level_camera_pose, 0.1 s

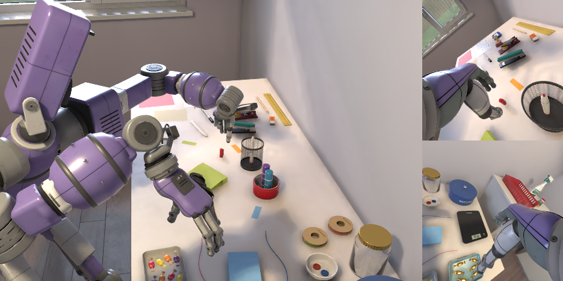R -33 600 611, 0 100 0, 81 0 -58, 96, tips 15 -12 123, 21 106 124, 4 106 125, -13 107 122. L 54 800 1297, 1 100 0, 22 0 -98, 48, tips 15 -15 124, 24 -79 125, 7 -79 125, -10 -40 66. Camera 913, 0 54 84, 100 0 0
R492650403500600500581500442096t500500500i500500500m500500500r500500500 L514700574501600500522500402048t500500500i500500500m500500500r500500500

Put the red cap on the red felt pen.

L511706578501600500536500407048
